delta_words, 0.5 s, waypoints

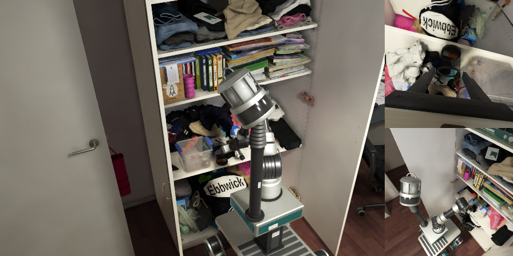R 106 1337 1788, -35 68 65, -89 -2 -45, 87. Camera 2110, -4 54 84, 100 7 0

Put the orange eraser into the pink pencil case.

R right 9 up 25 near 14 tipnear 6 ccw 21 tipright 13
